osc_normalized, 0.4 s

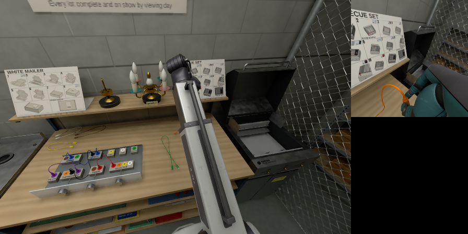R 657 -74 500, 33 4 -94, 23 -97 4, 0, tips 14 36 122, 17 60 122, 7 34 78, -8 30 70, -18 31 63. Base. Camera 38 151 825, 77 -18 -61, -23 -97 0

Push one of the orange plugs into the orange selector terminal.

[-0.007, 0.005, 0.388, 0.090, -0.188, -0.030, 1.00, 0.001, 0.011, -0.002, -0.002, -0.008, -0.005, 0.000, 0.000, 0.000, 0.000, 0.000, 0.000, 0.000, 0.000, 0.000, 0.000, 0.000, 0.000]
